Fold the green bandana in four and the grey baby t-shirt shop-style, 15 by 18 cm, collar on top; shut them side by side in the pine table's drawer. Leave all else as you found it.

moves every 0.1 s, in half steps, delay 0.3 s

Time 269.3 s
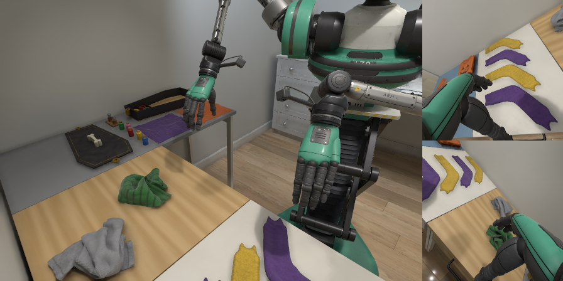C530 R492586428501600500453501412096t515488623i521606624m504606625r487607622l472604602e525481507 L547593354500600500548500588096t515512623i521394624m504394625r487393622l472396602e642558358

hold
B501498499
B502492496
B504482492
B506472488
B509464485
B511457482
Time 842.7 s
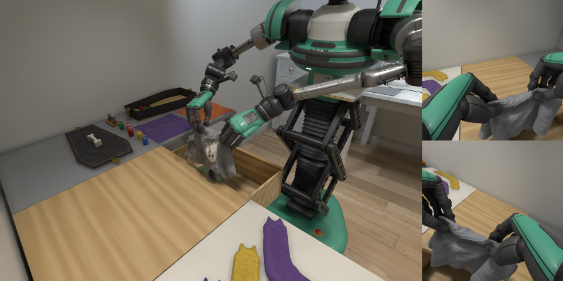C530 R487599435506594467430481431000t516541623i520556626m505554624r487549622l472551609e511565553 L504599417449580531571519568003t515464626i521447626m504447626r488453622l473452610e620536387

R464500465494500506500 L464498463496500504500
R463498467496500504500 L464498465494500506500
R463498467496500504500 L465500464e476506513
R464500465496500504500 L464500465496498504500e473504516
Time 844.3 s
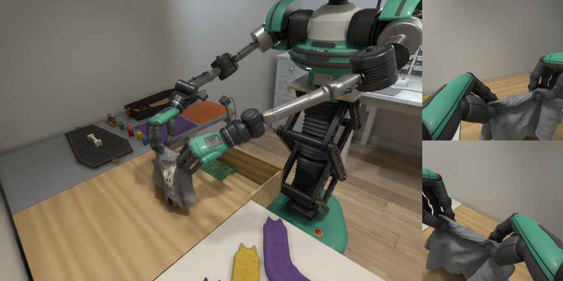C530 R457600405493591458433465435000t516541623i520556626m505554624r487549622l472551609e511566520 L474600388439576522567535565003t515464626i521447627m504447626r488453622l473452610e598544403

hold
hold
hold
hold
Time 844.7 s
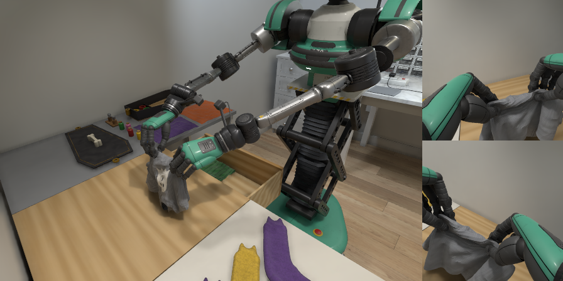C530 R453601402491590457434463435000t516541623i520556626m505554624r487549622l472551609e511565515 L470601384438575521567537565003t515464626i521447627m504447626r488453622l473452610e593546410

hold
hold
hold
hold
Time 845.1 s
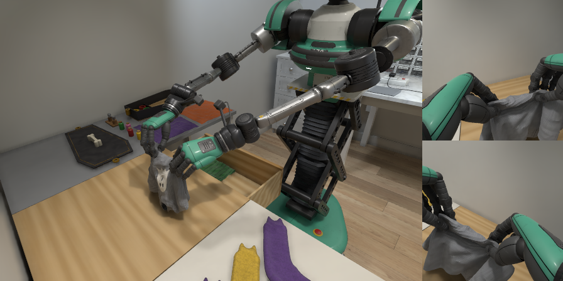C530 R453601402491590457434462435000t516541623i520556626m505554624r487549622l472551609e511565515 L470600384437575521566537565003t515464626i521447627m504447626r488453622l473452610e594546410

hold
hold
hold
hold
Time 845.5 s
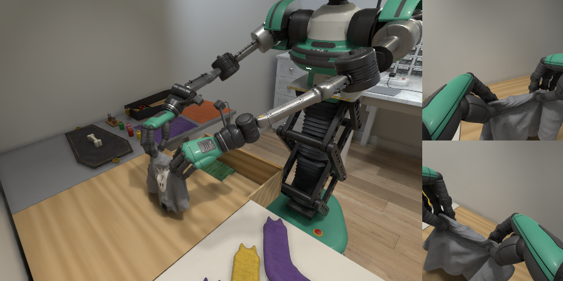C530 R453601402491590457434462435000t516541623i520556626m505554624r487549622l472551609e511565515 L470600384437575521566537565003t515464626i521447627m504447626r488453622l473452610e594546409

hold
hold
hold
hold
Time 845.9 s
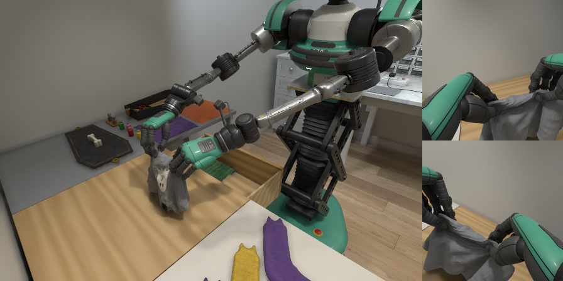C530 R453601402491590457434462435000t516541623i520556626m505554624r487549622l472551609e511565515 L470600384437575521566537565003t515464626i521447627m504447626r488453622l473452610e594546409

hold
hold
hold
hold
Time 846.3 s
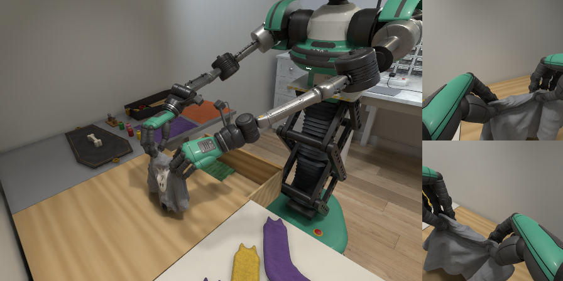C530 R453601402491590457434462435000t516541623i520556626m505554624r487549622l472551609e511565515 L470600384437575521566537565003t515464626i521447627m504447626r488453622l473452610e594546409

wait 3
R500504500 L503504500
R500508500 L503508500
R501514501 L503516500
R503518503 L501518501
R504522504 L503522506
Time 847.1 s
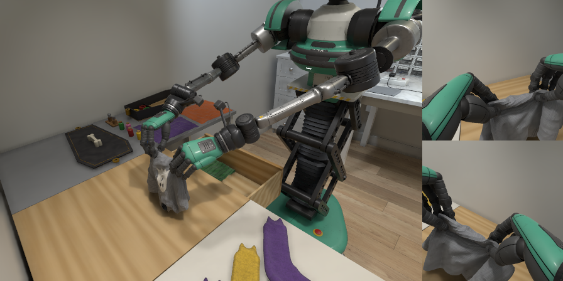C530 R453602402491590457434462435000t516541623i520556626m505554624r487549622l472551609e511565515 L470601384437575521566537565003t515464626i521447627m504447626r488453622l473452610e594547409

R506524506 L506524506
R509522508 L509522508
R510520510 L511522508499500501500
R512518511499500501500 L512520511
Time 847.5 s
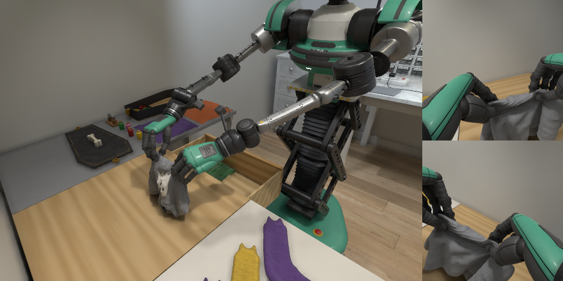C530 R454606403491590457434462435000t516541623i520556626m505554624r487549622l472551609e512566515 L471605385437575521566537565003t515464626i521447627m504447626r488453622l473452610e593550411

R513520512 L514520511499500501500
R516518515497500503500 L516518515499500501500
R517516517 L517516517497500503500
R519516518e502512527 L517516517
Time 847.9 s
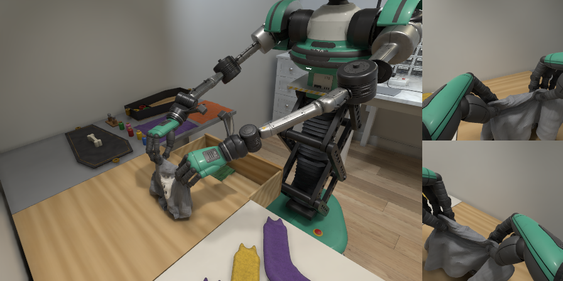C530 R456610405490590457434462436000t516541623i520556626m505554624r487549622l472551609e513569517 L473610387437575520566538565003t515464626i521447627m504447626r488453622l473452610e596555411

R517514517499500501500 L517514517
R517516517497500503500 L519516518497502503500
R517514517 L517516517
R517516517497498503500 L517516517497500503500
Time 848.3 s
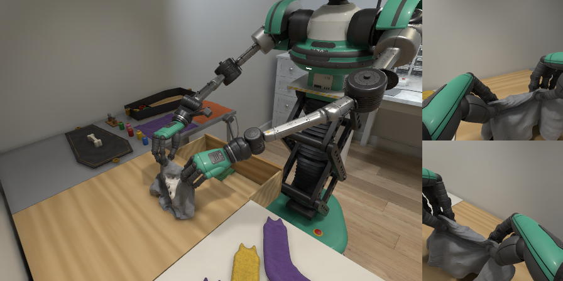C530 R460614408489589456434460436000t516541623i520556626m505554624r487549622l472551609e514572523 L476613390436574519565540564003t515464626i521447627m504446626r488453622l473452610e603561408

R517516517496500504500 L517514517496500504500
R516516518496500504500 L517516517496500504500
R517516517496500504500 L517516517496500504500
R514514517 L517514517
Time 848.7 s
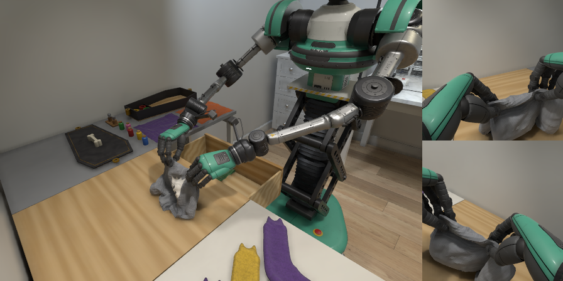C530 R463617411487588454435457437000t516541623i520556626m505554624r487549622l472551609e517576527 L480616394434573517565543563003t515464626i521447627m504446626r488453622l473452610e608568408

R519516515497500503500 L517516517496500504500
R517514517496500504500 L517514517
R519516518496500504500 L517516517496500504500e521524509
R516512515497500503500 L516510515e519520507
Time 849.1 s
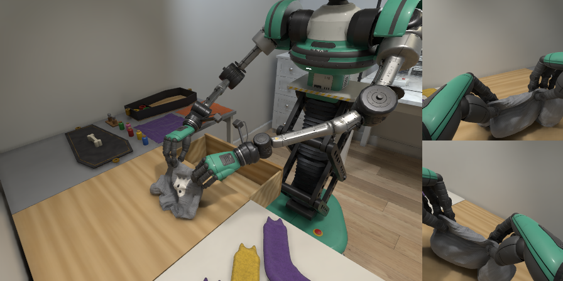C530 R466620414485586452436455438000t516541623i520556626m505554624r487549622l472551609e519579531 L483619396433572516564546562003t515464626i521447627m504446626r488453622l473452610e611572409

R514510514497500503500 L514512514497500503500e517520511
R510506510 L510506510
R509506508499500501500 L509506505499500501500
L504502504
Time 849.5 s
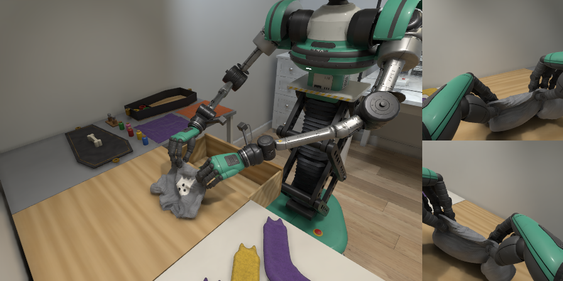C530 R469622417483585450437451439000t516541623i520556626m505554624r487549622l472551609e523583534 L486622399431571514563549561003t515464626i521447627m504446626r488453622l473452610e615577411

hold
hold
R500500500
hold
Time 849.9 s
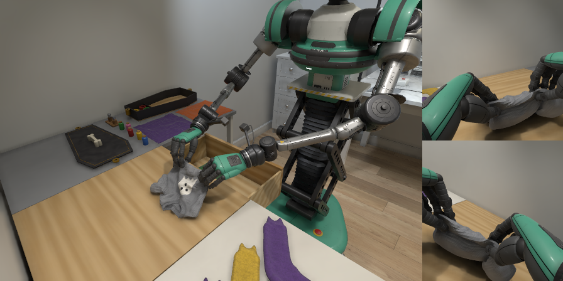C530 R470623419482584449438450440000t516541623i520556626m505554624r487549622l472551609e525585536 L487623401430571513562550561003t515464626i521447627m504446626r488453622l473452610e617580412

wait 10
R503502503499500501500 L503502503499500501500
R504504504 L504504504
R509510508497500503500 L509508508497500503500
R510512510497500503500 L510510510496500504500
R514516511496500504500 L512516514494502506500
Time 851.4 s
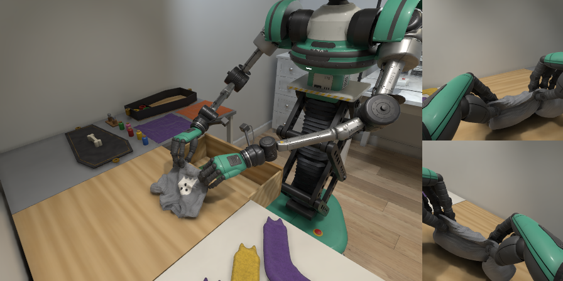C530 R470624419482584448438450440000t516541623i520556626m505554624r487549622l472551609e526585536 L487623401430570513562550560003t515464626i521447627m504446626r488453622l473452610e617580413

R514516511494500506500 L513516515494500506500
R514518514494500506500 L514518514494500506500
R516518515494500506500 L514518514494500506500
R516518515494500506500 L513516515496500507500e511532555
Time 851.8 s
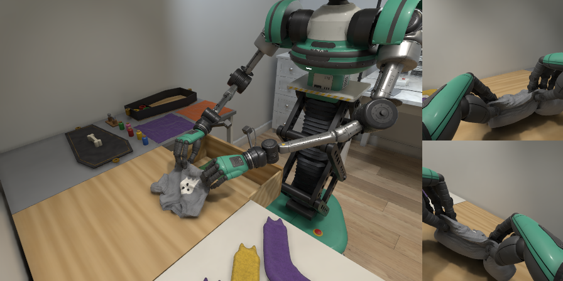C530 R472626421480582446439447441000t516541623i520556626m505554624r487549622l472551609e529588538 L489626403428568512561554558003t515464626i521447627m504446626r488453622l473452610e619584417

R516520515494500506500 L516518515496500504500e511528552
R514518514494500506500 L517520514494500503500e512514522
R514518514494500506500 L516520512493500504500e513500490
R514520514494500506500 L516516512492500509500e512494473
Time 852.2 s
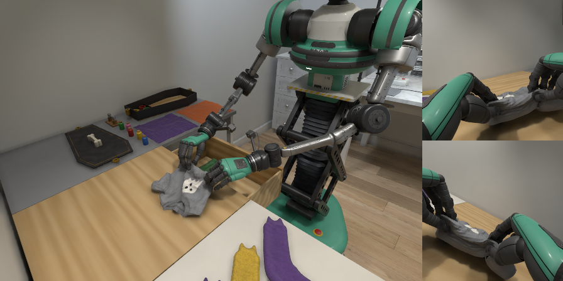C530 R475630423477579443441442443000t516541623i520556626m505554624r487549622l472551609e536592540 L492629406425566509558558557003t515464626i521446627m504446626r488453622l473452610e622591427

R517520514493500507500 L516516512493500510500e511494474
R517518514493500507500 L516518515495500509500e508496483
R516518515493500507500 L514516514493500507500
R514518514494500506500 L513516515494500506500
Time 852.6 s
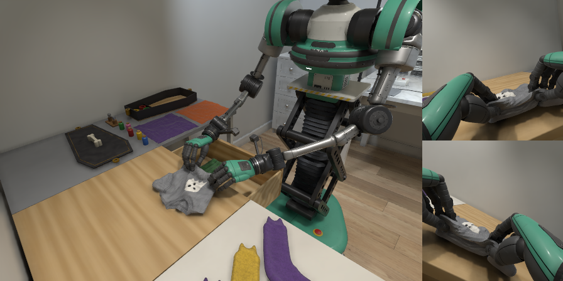C530 R478634426474576440444438446000t516541623i520556626m505554624r487549622l472551609e544596540 L495633408423563506556563554002t515464626i521446627m504446626r488453622l473452610e624592427

R513516512494500506500 L512514511494500506500
R509510508496500504500 L510510510
R506508506497500503500 L507506507497502503500
R503504503 L504504504
